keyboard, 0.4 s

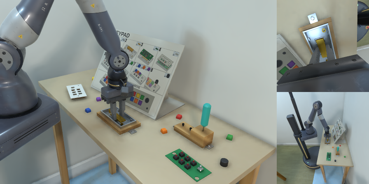R -70 483 812, -1 100 0, -80 -1 -61, 23. Camera 1308, 1 43 90, 100 -1 0

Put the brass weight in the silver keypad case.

> d1 z10
